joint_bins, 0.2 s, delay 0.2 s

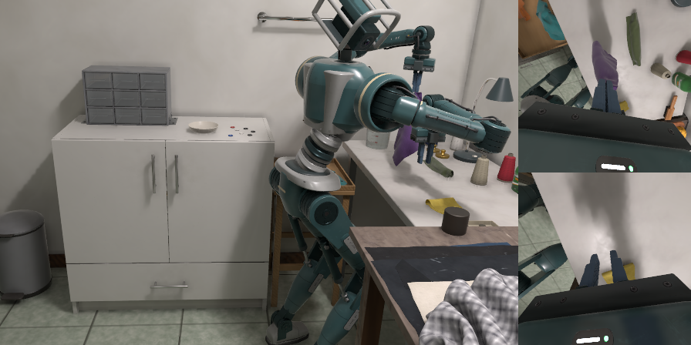R joints 74 39 -80 128 79 -97 9, 329 -115 881, 1 0 -100, 98 -21 1, 21. L joints 113 30 -86 97 -68 102 -67, 425 102 1095, 0 0 -100, 69 -72 0, 1. Torso joints 347. Base. Camera -842 -1400 1416, 36 87 -35, 93 -37 4

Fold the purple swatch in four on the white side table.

128 131 128 129 128 128 126 49 126 118 131 119 124 129 102 0 128 128 128 128
